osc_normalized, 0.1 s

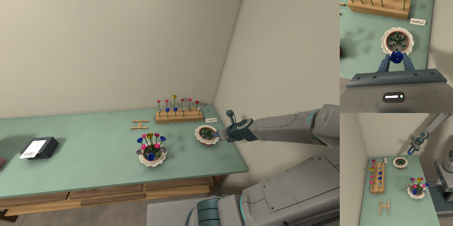R 442 -168 167, 58 12 -80, 26 -96 4, 35. Base. Camera 6 143 736, 74 -7 -67, -10 -100 0

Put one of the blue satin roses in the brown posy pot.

[0.021, 0.003, -0.043, -0.003, 0.003, -0.004, 0.46, 0.000, 0.000, 0.000]
